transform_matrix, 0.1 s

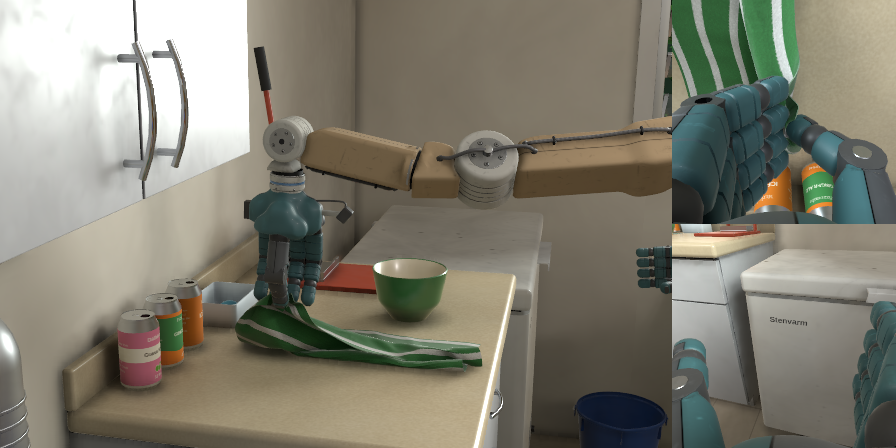R 596 -352 849, 52 84 -13, 85 -53 -2, 156, tips 0 -96 181, 43 93 184, 14 93 184, -14 93 184, -43 93 184. L 446 801 1042, 3 4 -100, -74 67 0, 0, tips 0 16 181, 43 -6 184, 14 -6 184, -14 -6 184, -43 -6 184. Camera -901 1495 1521, 84 -50 -23, -51 -86 0
right matrix: 0.082 0.849 0.521 0.596 0.099 -0.527 0.844 -0.352 0.992 -0.017 -0.127 0.849; gripper: 0.156; thumb: 0.000 -0.096 0.181; index: 0.043 0.093 0.184; middle: 0.014 0.093 0.184; ring: -0.014 0.093 0.184; little: -0.043 0.093 0.184
left matrix: -0.670 -0.742 0.033 0.446 -0.741 0.671 0.038 0.801 -0.050 0.001 -0.999 1.042; gripper: 0.000; thumb: 0.000 0.016 0.181; index: 0.043 -0.006 0.184; middle: 0.014 -0.006 0.184; ring: -0.014 -0.006 0.184; little: -0.043 -0.006 0.184

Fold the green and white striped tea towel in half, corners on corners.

right matrix: 0.080 0.849 0.521 0.596 0.098 -0.527 0.844 -0.352 0.992 -0.017 -0.126 0.849
left matrix: -0.566 -0.822 0.054 0.463 -0.821 0.569 0.054 0.796 -0.075 -0.014 -0.997 1.045; thumb: 0.000 0.012 0.180; index: 0.043 -0.004 0.183; middle: 0.014 -0.004 0.183; ring: -0.014 -0.004 0.183; little: -0.043 -0.004 0.183
